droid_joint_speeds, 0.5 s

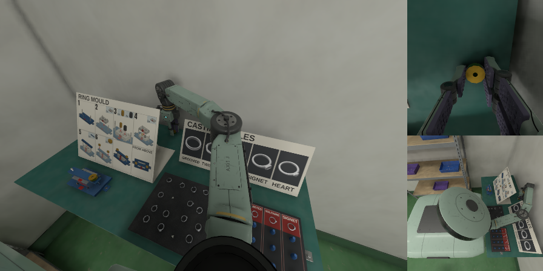R joints -7 96 -91 59 -85 92 -23, 753 397 821, 0 0 -100, 100 -2 0, 25. Torso joints 598. Base. Head 20 42. Camera 235 29 1335, 70 25 -67, 34 -94 0

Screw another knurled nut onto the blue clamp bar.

[0.00, 0.15, 0.08, -0.01, 0.09, 0.15, -0.07, 1.00, 0.000, 0.000, 0.000, 0.000, 0.00, 0.00]
